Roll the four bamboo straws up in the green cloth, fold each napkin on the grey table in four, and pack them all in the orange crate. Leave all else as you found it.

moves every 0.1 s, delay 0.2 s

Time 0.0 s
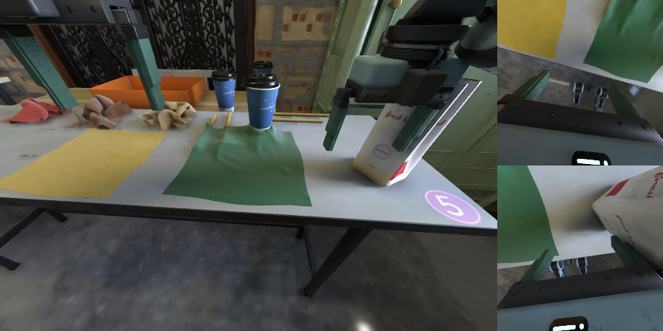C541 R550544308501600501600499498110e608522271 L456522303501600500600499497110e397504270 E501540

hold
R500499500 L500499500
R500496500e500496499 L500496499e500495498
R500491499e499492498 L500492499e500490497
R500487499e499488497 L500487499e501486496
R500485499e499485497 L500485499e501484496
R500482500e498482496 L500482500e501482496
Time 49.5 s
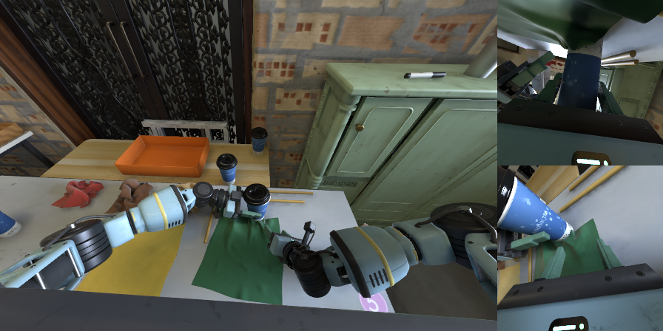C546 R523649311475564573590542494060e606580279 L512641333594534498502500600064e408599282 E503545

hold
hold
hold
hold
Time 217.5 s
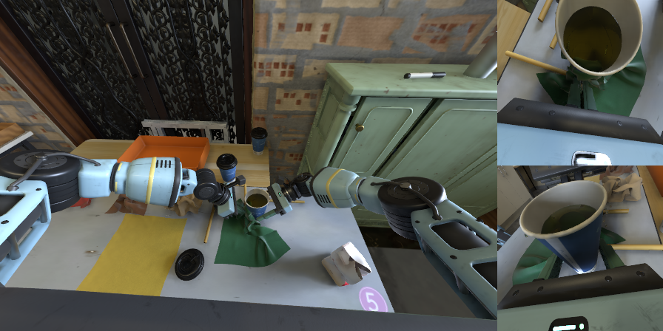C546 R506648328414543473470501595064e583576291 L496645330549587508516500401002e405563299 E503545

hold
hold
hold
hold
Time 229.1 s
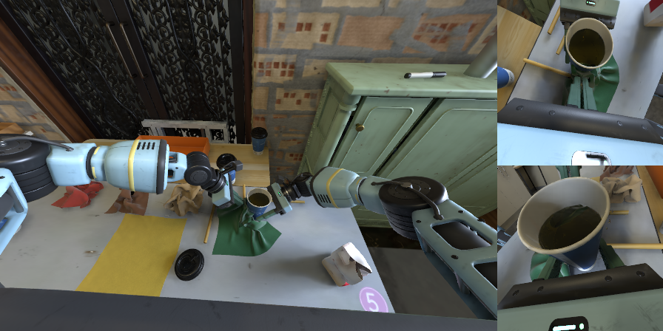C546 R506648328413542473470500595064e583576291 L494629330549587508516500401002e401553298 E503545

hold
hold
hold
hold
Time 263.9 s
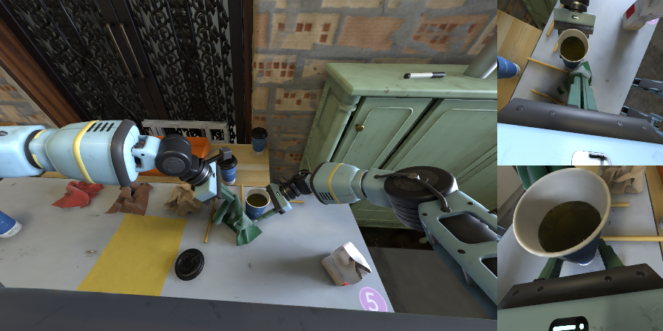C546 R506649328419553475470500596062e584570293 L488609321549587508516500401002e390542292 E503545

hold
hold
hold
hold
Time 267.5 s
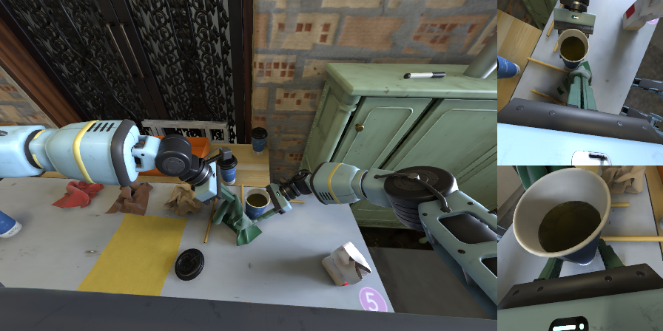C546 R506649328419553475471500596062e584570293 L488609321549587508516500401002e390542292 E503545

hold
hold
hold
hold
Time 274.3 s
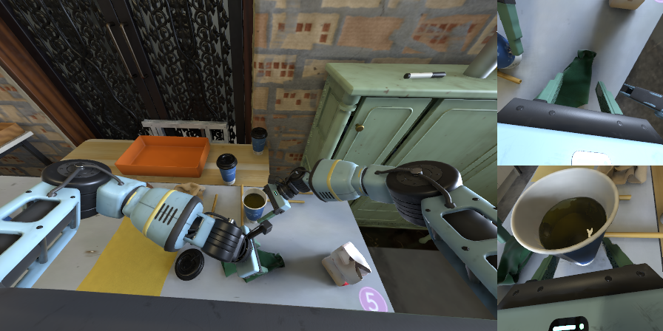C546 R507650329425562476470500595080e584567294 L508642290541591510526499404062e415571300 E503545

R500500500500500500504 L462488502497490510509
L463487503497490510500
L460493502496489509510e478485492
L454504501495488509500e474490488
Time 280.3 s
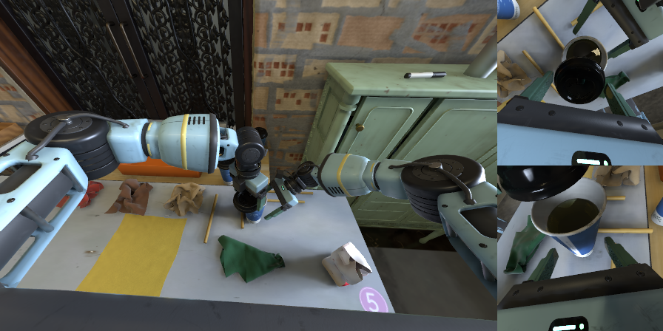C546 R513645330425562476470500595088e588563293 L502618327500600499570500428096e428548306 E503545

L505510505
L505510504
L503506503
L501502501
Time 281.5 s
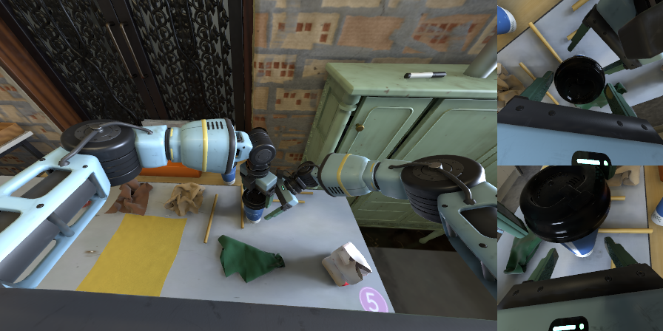C546 R513645331425562476470500595088e588563293 L508623332500600500570500428096e437552307 E503545

L500503500
hold
L500505500e501499500
L500507500
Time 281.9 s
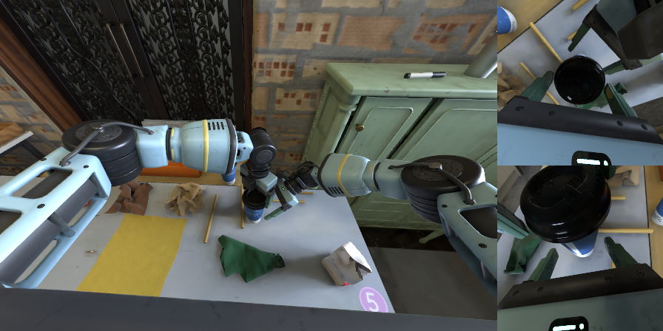C546 R513645330425562476470500595088e588563293 L508623332499600501570501429096e437552307 E503545

hold
hold
hold
hold
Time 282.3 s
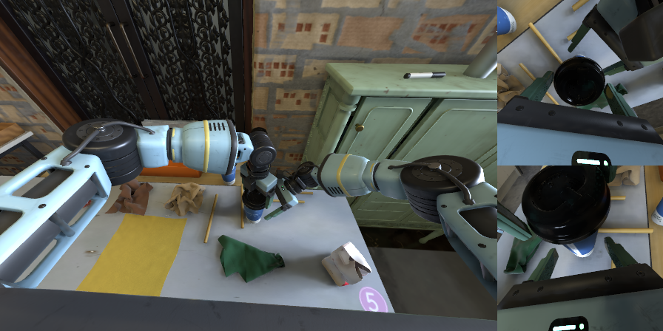C546 R513645331425562476470500595088e588563293 L508624332499600501570501428096e438552307 E503545

L500505499
L500507499
hold
hold
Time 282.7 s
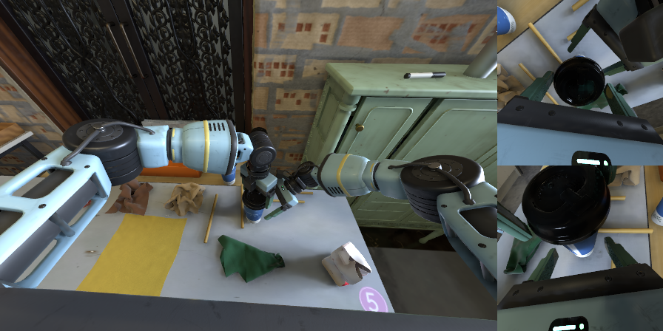C546 R513645331425562476470500595088e588563293 L508624332500600501570501428096e438552307 E503545

hold
hold
L500507499
L500509499
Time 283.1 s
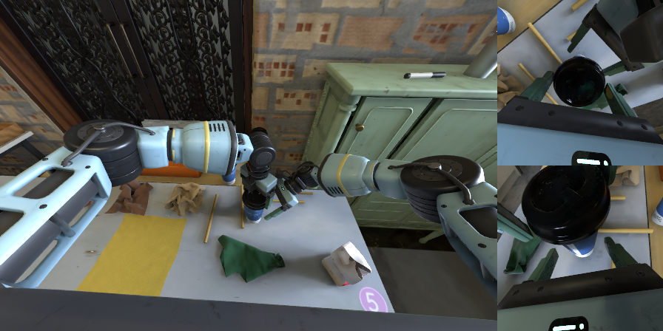C546 R513645331425562476470500595088e588563293 L508625332500600501570501428096e438552307 E503545

hold
hold
hold
L500503500
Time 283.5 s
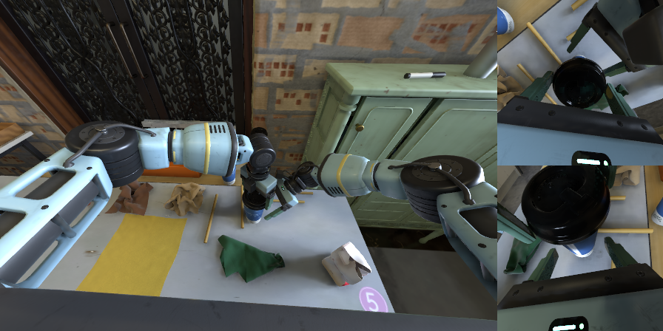C546 R513645331425562476470500595088e588563293 L508626332500600501570501428096e438553306 E503545

L500501500
hold
hold
L498501498
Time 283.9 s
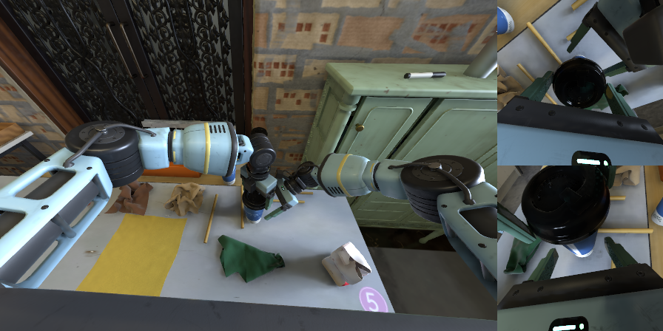C546 R513645331425562476470500595088e588563293 L508626332500600501570501428095e438553306 E503545

L497501497
L497501497
hold
hold
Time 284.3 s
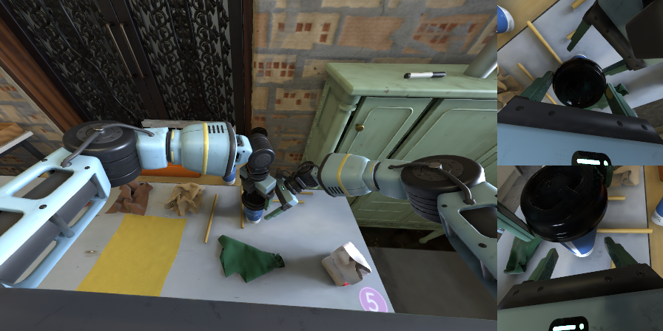C546 R513645331425562476470500595088e588563293 L507626331500600501570501428095e437553306 E503545

hold
L499504500
R500500500 L499506500
L499506499
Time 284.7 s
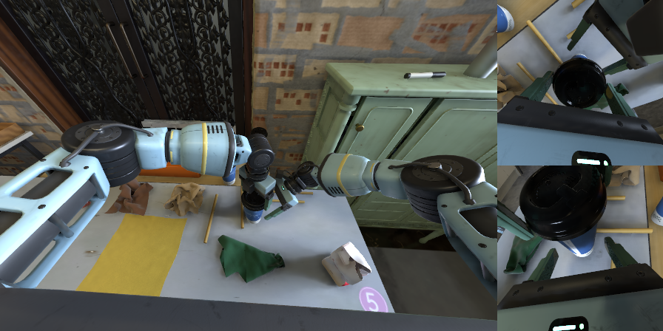C546 R513645331425562476470500595088e588563293 L507626331500600501570501428095e436553306 E503545

hold
hold
L500504499499500500494
L500503500
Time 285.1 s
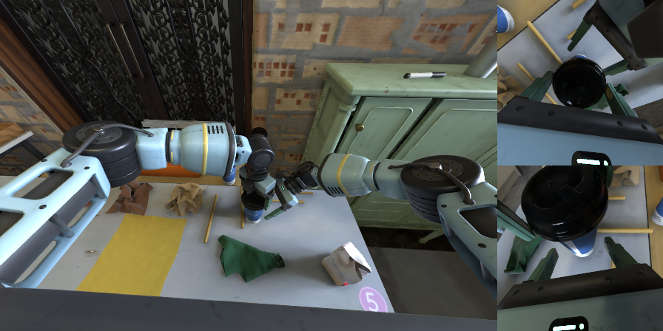C546 R513645331425562476470500595088e588563293 L507626332500600501570501428096e436553306 E503545

L500502500
hold
L500502499
hold
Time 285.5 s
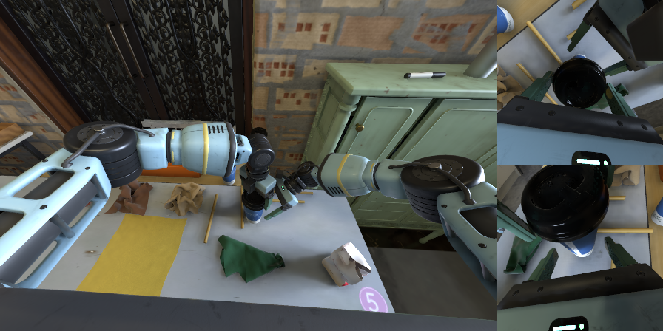C546 R513645331425562476470500595088e588563293 L508626332500600500570500428095e437553306 E503545

hold
hold
L500505499
L500507499
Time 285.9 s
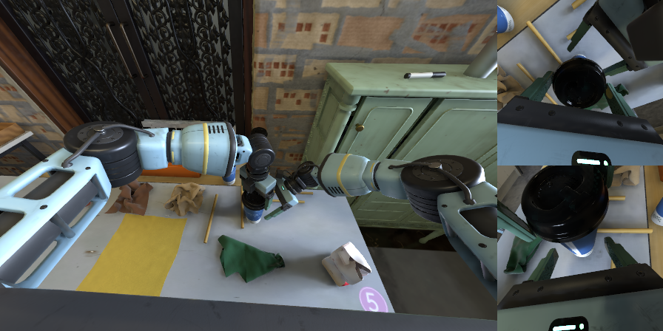C546 R513645331425562476470500595088e588563293 L508626332500600500570500429095e437553306 E503545

hold
hold
L499509499
L499510499
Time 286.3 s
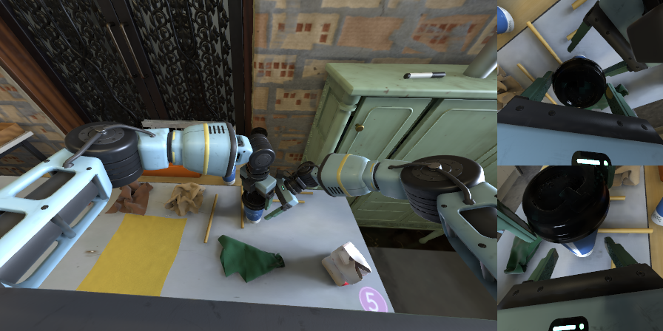C546 R513645331425562476470500595088e588563293 L508626332500600501570501428095e437553307 E503545

hold
L499511498499500500500
hold
hold
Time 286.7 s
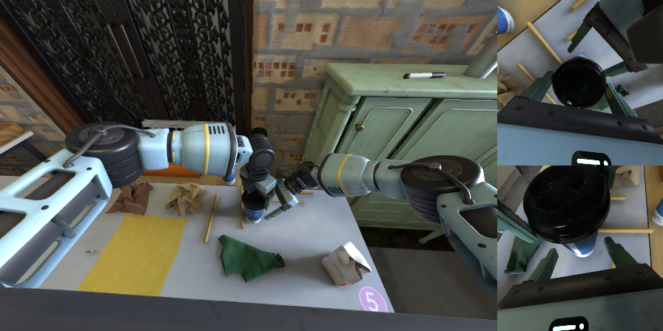C546 R513645331425562476470500595088e588563294 L508626332500600501570501428095e437553307 E503545

L499512499
L499513499
hold
hold
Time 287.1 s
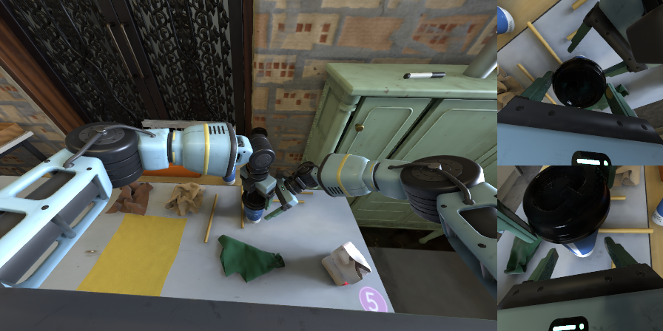C546 R513645331425562476470500595088e588564294 L508626332500600501570501429095e437553307 E503545

L500507499
L500501499
L500499499
L500497500
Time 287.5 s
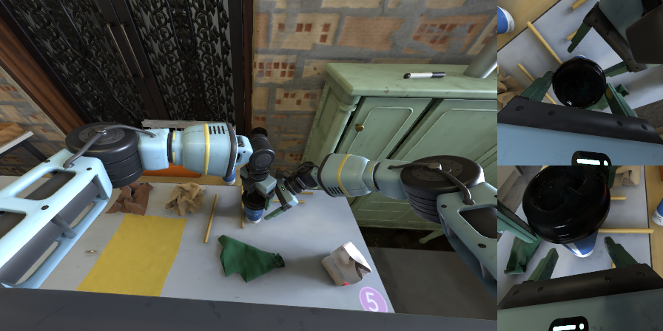C546 R513645331425562476470500595088e588563293 L508626332500600501570501429095e437553307 E503545

L500496500
L500496500
hold
hold
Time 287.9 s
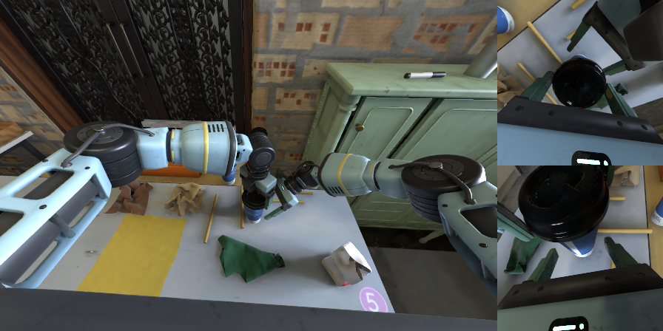C546 R513645331425562476470500595088e588563293 L508625332500600500570500428095e437553306 E503545

hold
L499500500501500499500
L499500500502500498500
L498500500502500498500
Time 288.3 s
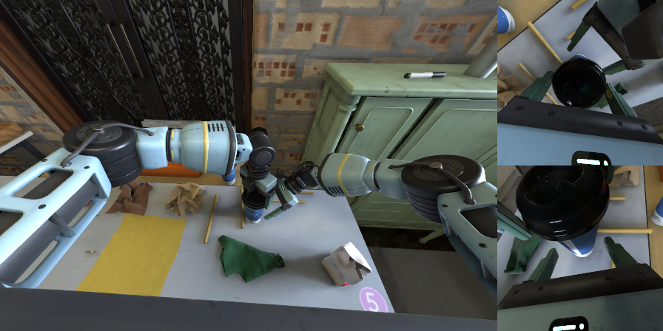C546 R513645331425562476470500595088e588563293 L508624332500600500570500428095e437553306 E503545

L499500499502500498500
hold
hold
L500501500
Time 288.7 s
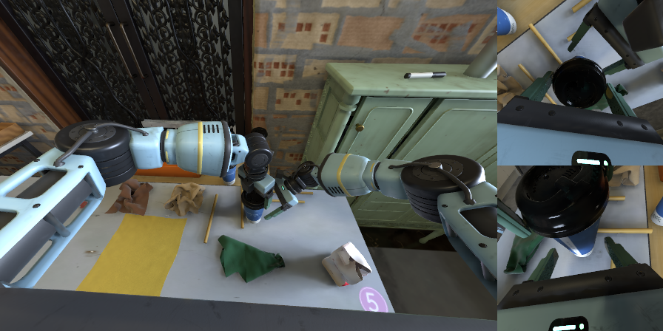C546 R513645331425562476470500595088e588563293 L507624332503600504570500429095e434552306 E503545

hold
L500501500
L500503500
L500506500
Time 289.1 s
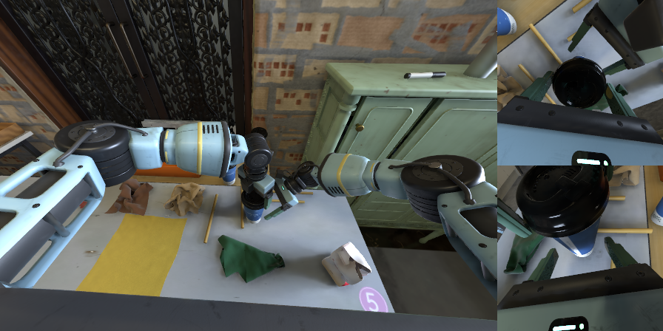C546 R513645331425562476470500595088e588563293 L507624332503600504570500429095e434552306 E503545

hold
hold
hold
L500502500
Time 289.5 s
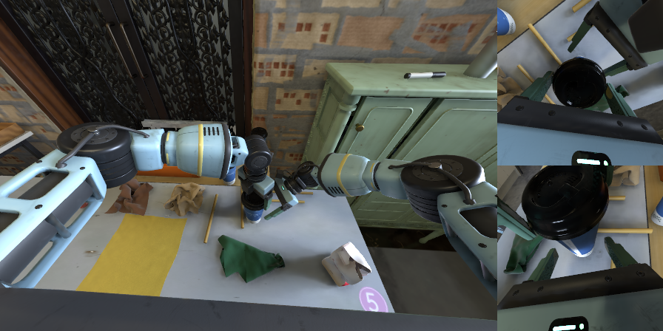C546 R513645331425562476470500595088e588563293 L507626332503600504570501429095e434553306 E503545

L500503500
hold
hold
L500504500e500498500
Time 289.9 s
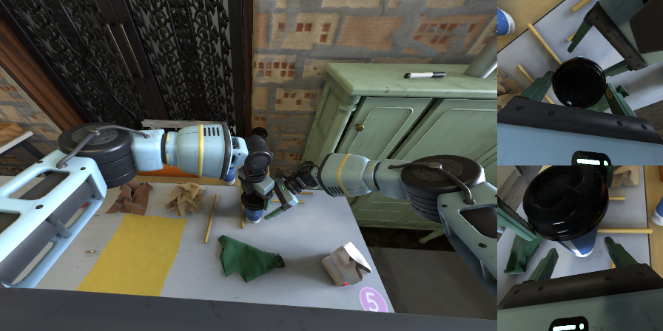C546 R513645331425562476470500595088e588563293 L507626332503600504570500428095e434554306 E503545

L500505499500500500500
hold
hold
L499506500
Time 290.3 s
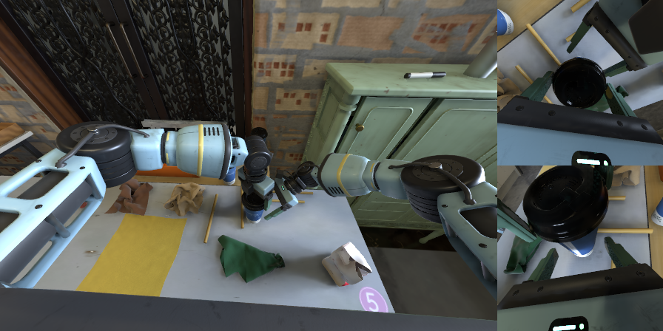C546 R513645331425562476470500595088e588563293 L508626332504600504570500429095e434553306 E503545

L499507500
hold
L498508500
hold
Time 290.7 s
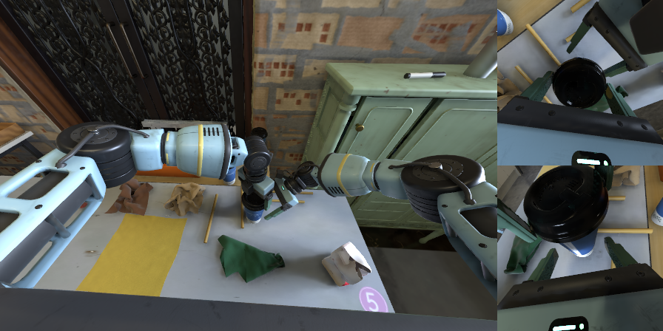C546 R513645331425562476470500595088e588563294 L508627332505600503570499428095e434553307 E503545

hold
hold
L499510500
L499511500
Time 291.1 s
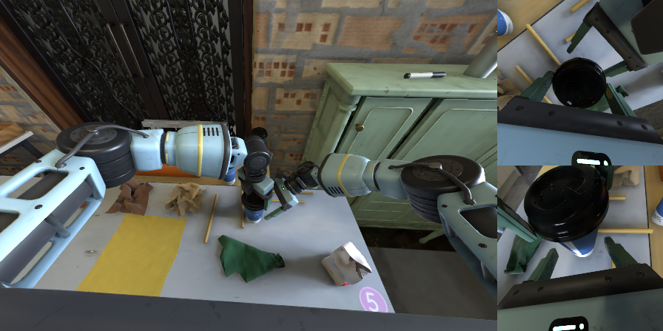C546 R513645331425562476470500595088e588563294 L508627332505600503570499428095e434553307 E503545

L499511499
hold
hold
L499505500
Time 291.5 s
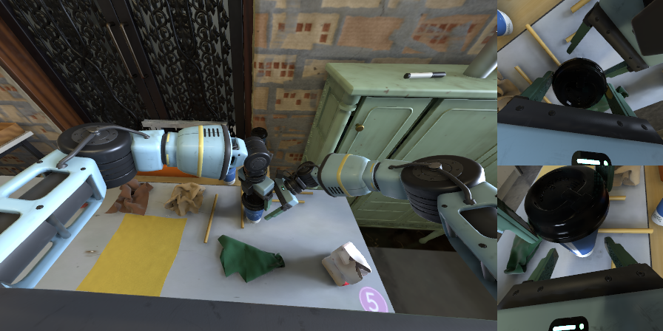C546 R513645331425562476470500595088e588563294 L508627332504600504570500428095e434554307 E503545

L499500499
L499497500
L499495500
L500493500
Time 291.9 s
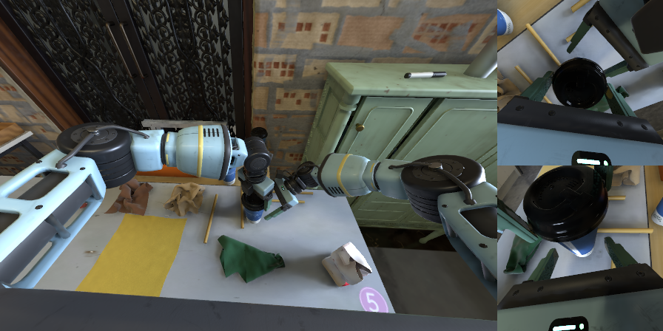C546 R513645330425562476470500595088e588563293 L507627331504600504570500429095e434553306 E503545

L500494500
L500496500
hold
hold
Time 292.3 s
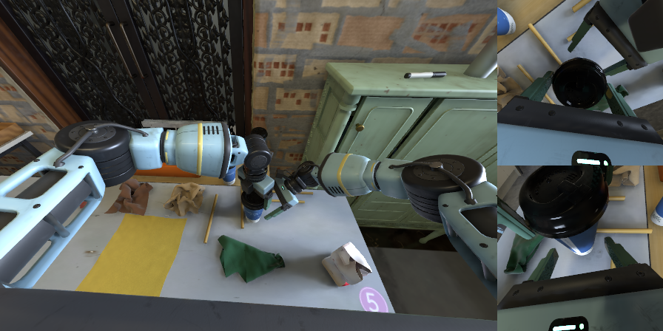C546 R513645331425562476470500595088e588563293 L507625332503600504570500429095e434553306 E503545

hold
R506495502500500500497
R513490504
R516488505500500500497
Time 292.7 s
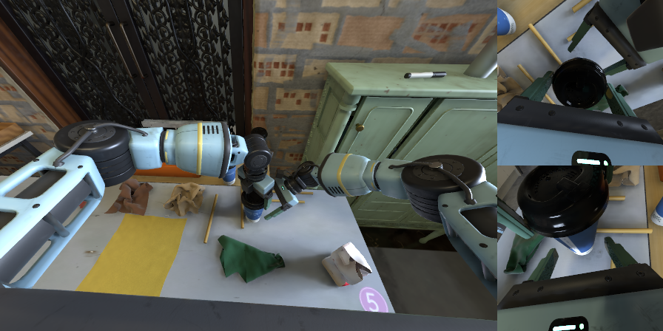C546 R513644330425562476470500595087e588563293 L507625331503600504570500428095e434552306 E503545

R516489503500501500500 L501499500500499500500
R516490500500505497497 L501499501500494500500
R517493496500508493500e523482492 L501499501500488500500
R518493495500510491497e524482490 L501499501500485500500
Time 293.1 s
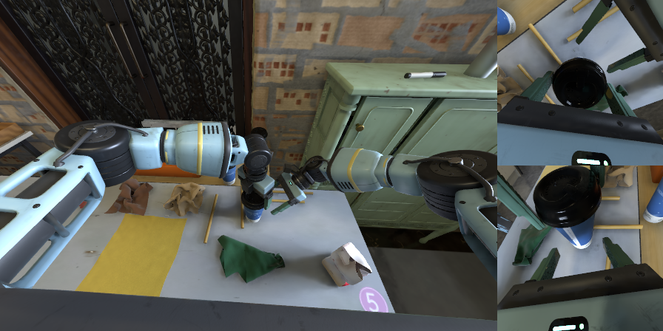C546 R520639332425562478472500596079e593560292 L507625332503600504571500430095e434552306 E503545

R518493495500511491500e522481490 L502499501500485500500
R518494495500511491497e519480491 L502499501500485500500
R518495494499511491500e516479492 L501499501500485500500
R517492495500510491497e513477492 L501497502500486500500
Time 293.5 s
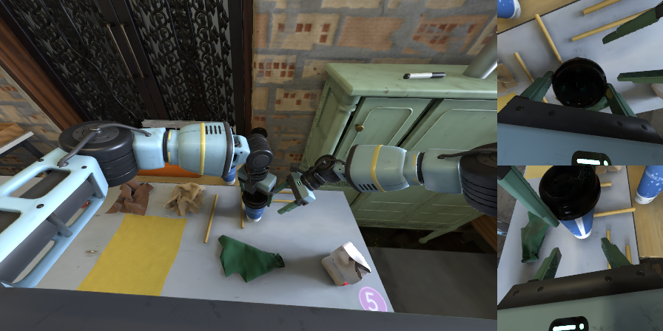C546 R527637331431572489487503599073e602552289 L508625333502600504585500447095e435553306 E503545

R517492495500510491500e510476492 L502497501500486500500
R518493494500510491497e507475493 L502499501500485500500
R518494494500510491500e504474494 L501500501500485500500
R518494494500511491497e501474495 L501499501500485500500
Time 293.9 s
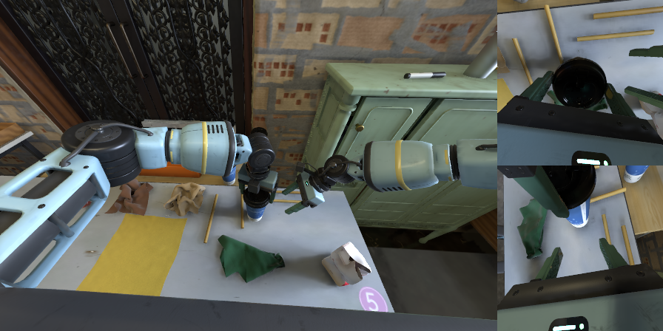C546 R535634328441580499503503600067e608542285 L509625333501600505594500467095e436553306 E503545

R518493494500511491500e498471495 L501498501501486500500
R518493494500510491497e497473495 L501498502501486500500
R517493495499509491500e501482494 L501499501500486500500
R511496497499506494497e503491495 L501500501500491500500
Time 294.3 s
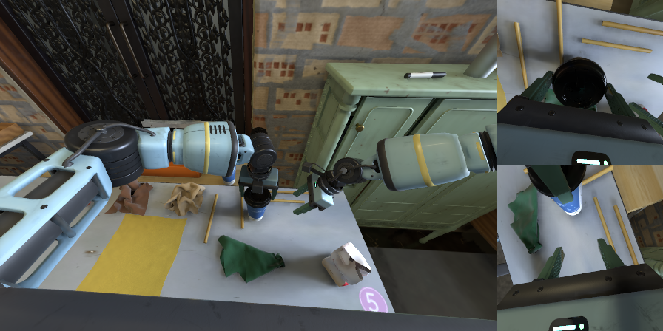C546 R543631325453588508520501598061e609530282 L509625333500600506599500488095e438553306 E503545

L501502500
R500501500500501500497 L501503500
L500503499
R500500499500500500497 L500502500
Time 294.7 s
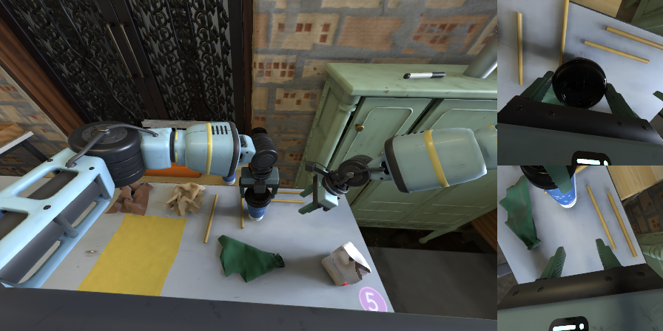C546 R547629325459591511527500596055e610525281 L509626334500600506600500499095e439553306 E503545

L500502500
hold
hold
hold
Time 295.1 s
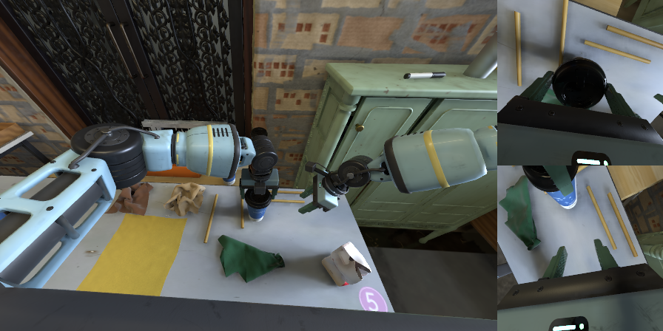C546 R547629324459591511527500596052e610525281 L510627334500600506600500499095e439554306 E503545

L500500499
R500500500500500500503 L500501499
hold
R500500500500500500497 L500501500499500500500
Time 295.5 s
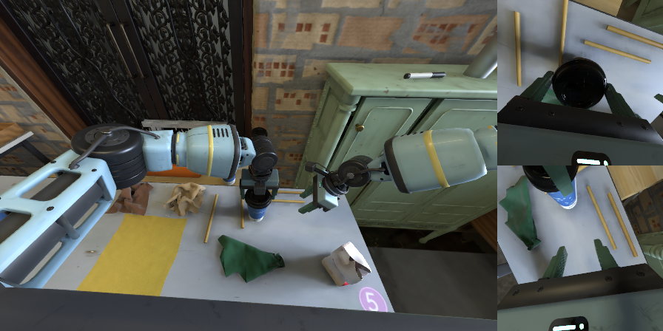C546 R547629325459591511527500596054e610525281 L510627334500600506600500499095e439554306 E503545

hold
hold
hold
hold
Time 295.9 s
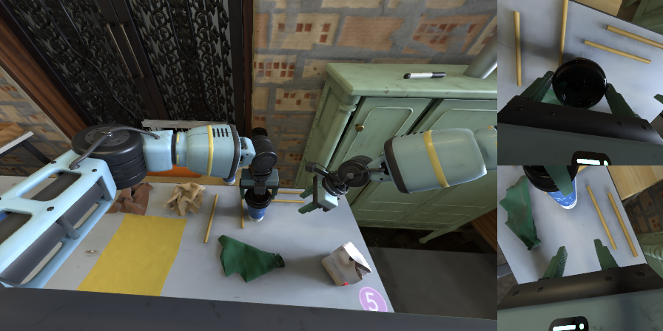C546 R547630325459591511527500596052e610525281 L510627334500600505600500499095e439554306 E503545

L500502499500500500514
R500500500500500500503 L500502500500500500505
L499502500
R500499501500500500497
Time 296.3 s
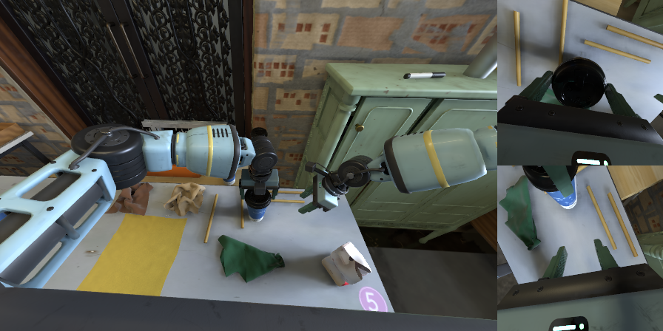C546 R547629325459591511527500596052e610525281 L510628334500600506600500499105e439554306 E503545

L500500500
R500500500
L500500500500500500510
hold
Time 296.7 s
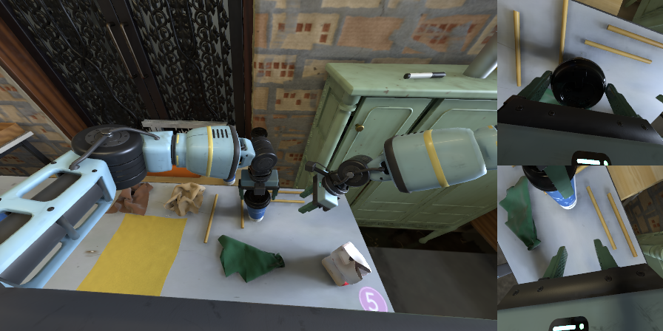C546 R547629325459591511527500596051e610525281 L509628334500600505600500499100e439555306 E503545

hold
R500500500500500500503
L500494500
R500500500500500500497 L500484500
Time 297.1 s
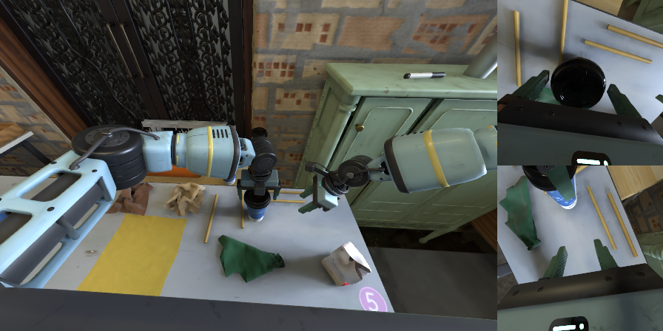C546 R547629325459591511527500596051e610525281 L509628334500600505600500499110e439555306 E503545

L501476501e499484501
R500500500500500500497 L500474500
L490480496499503501487
L473491490498507501500
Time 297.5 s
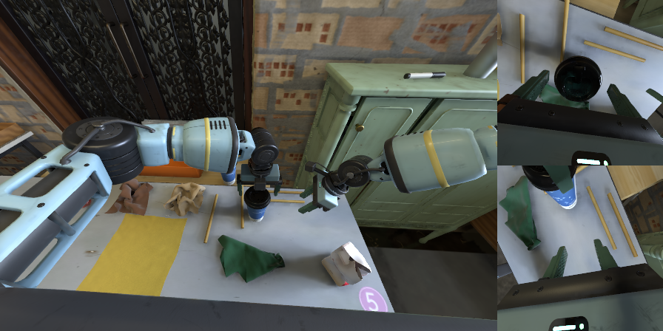C546 R547629325459591511527500596051e610525281 L510622334500600506600500499110e438551306 E503545

L461499487498510500479
L457501485498511500500e456496494
L457501484498512500488e458495492
L458501484498512500500e459496490
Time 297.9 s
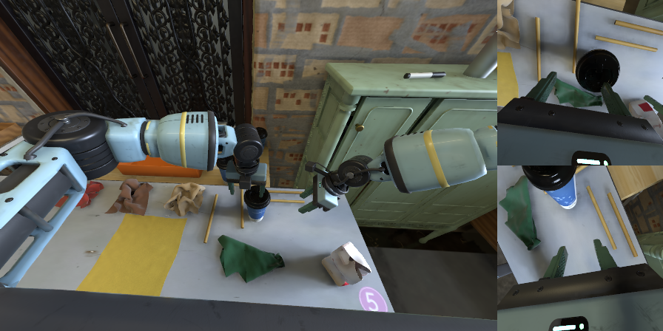C546 R547629325459591511527500596050e610525281 L500617330500600504599501490085e427548306 E503545

L458502484498511501487
L458500485498511501500
L467500489498509501500
L484501494
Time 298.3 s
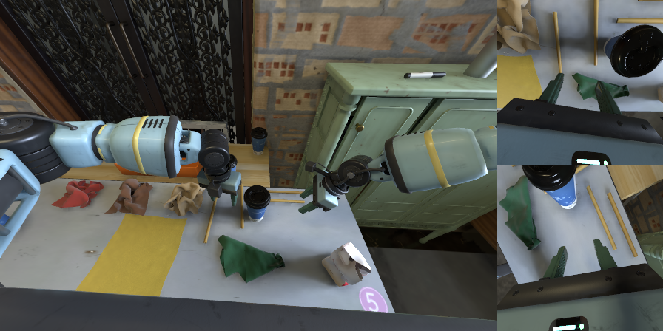C546 R547629324459591511527500596050e610525281 L479617323500600502596501471060e409546302 E503545

L497501499499501500500
hold
hold
R494501488499501497500e497497501 L499503490501506499497
